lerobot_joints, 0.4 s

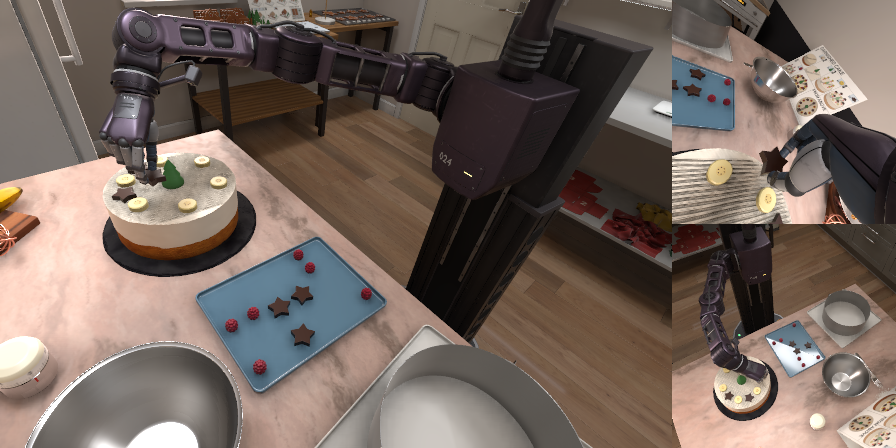R joints 100 25 -93 28 125 -75 -55, 664 -185 180, 2 3 -100, 54 84 4, 10, tips 12 24 104, 12 56 105, 5 37 56, -8 35 50, -18 34 45. Torso joints 613. Base. Camera 705 366 527, -47 -59 -66, -83 54 11
{"j1.pos": 100.2, "j2.pos": 24.7, "j3.pos": -93.3, "j4.pos": 28.4, "j5.pos": 125.3, "j6.pos": -75.2, "j7.pos": -55.5, "grip.pos": 12, "thumb_x.pos": 12.3, "thumb_y.pos": 24.0, "thumb_z.pos": 104.4, "index_x.pos": 12.5, "index_y.pos": 56.0, "index_z.pos": 105.0, "middle_x.pos": 5.3, "middle_y.pos": 37.1, "middle_z.pos": 56.0, "ring_x.pos": -8.4, "ring_y.pos": 34.7, "ring_z.pos": 49.5, "little_x.pos": -18.4, "little_y.pos": 33.9, "little_z.pos": 45.2, "t1.pos": 613.2, "forward.pos": 0.0, "left.pos": 0.0, "turn_left.pos": 0.0}

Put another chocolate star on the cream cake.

{"j1.pos": 95.7, "j2.pos": 27.9, "j3.pos": -92.4, "j4.pos": 34.7, "j5.pos": 123.7, "j6.pos": -69.9, "j7.pos": -55.0, "grip.pos": 0, "thumb_x.pos": 12.6, "thumb_y.pos": 30.4, "thumb_z.pos": 102.8, "index_x.pos": 13.3, "index_y.pos": 49.8, "index_z.pos": 103.5, "middle_x.pos": 5.2, "middle_y.pos": 37.1, "middle_z.pos": 55.9, "ring_x.pos": -8.5, "ring_y.pos": 34.9, "ring_z.pos": 50.2, "little_x.pos": -18.2, "little_y.pos": 33.9, "little_z.pos": 45.2, "t1.pos": 613.2, "forward.pos": -0.1, "left.pos": 0.0, "turn_left.pos": 0.0}
